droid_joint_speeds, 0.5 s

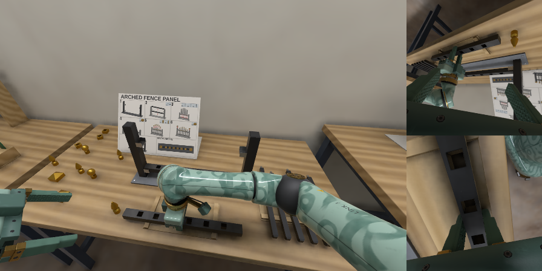R joints 71 13 -79 91 96 -113 43, 473 -15 22, 0 1 -100, -92 38 0, 28. L joints 67 81 -58 129 119 -57 -12, 448 224 215, 29 -65 -70, 92 40 0, 110. Torso joints 232. Base. Head -14 36. Camera 198 -21 562, 79 -20 -58, -25 -97 0

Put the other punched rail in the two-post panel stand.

[0.17, 0.02, 0.03, 0.14, 0.27, -0.19, 0.21, 0.84, 0.00, 0.00, 0.00, 0.00, 0.00, 0.00, 0.00, 0.00, 0.000, 0.000, 0.000, 0.000, 0.00, 0.00]
